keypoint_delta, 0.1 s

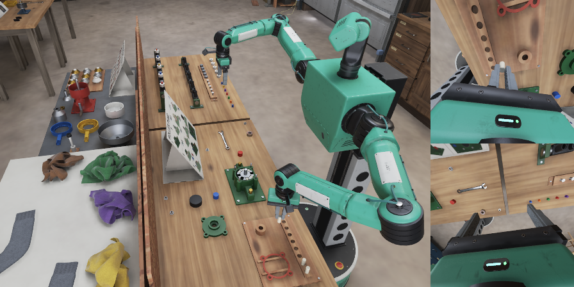R 42 789 1566, 0 100 0, -22 0 98, 110. L 255 977 792, 1 100 0, -98 1 18, 13. Base. Camera 1083, 0 62 78, 100 -1 0

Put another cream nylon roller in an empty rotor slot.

R500500500 L477489542512499498487499503 B500500500
